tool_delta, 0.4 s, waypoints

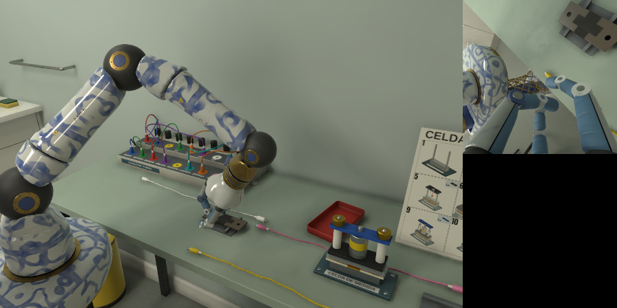R -89 511 771, -52 80 30, 69 60 -40, 24, tips 0 21 119, 17 9 146, -17 10 147. Base. Camera 626, -2 41 91, 100 5 0

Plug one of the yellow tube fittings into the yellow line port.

R483555544516507508499t500500500i501500500m500500500 B500500500
